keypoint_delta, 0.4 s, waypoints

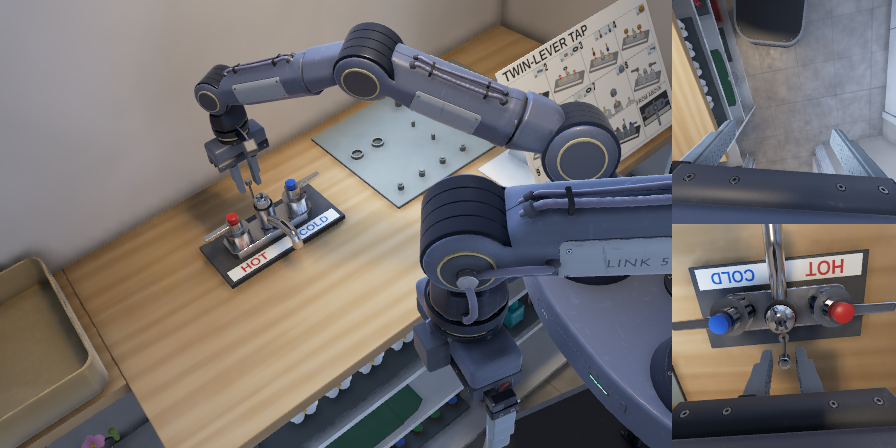R -299 853 981, 0 100 0, -81 0 -59, 26. L 47 592 340, 0 100 0, 35 0 -94, 110. Base. Camera 974, -10 71 70, 99 14 0

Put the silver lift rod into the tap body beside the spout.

R501482500500500499500500499 L501500500499500500499499500 B500500500
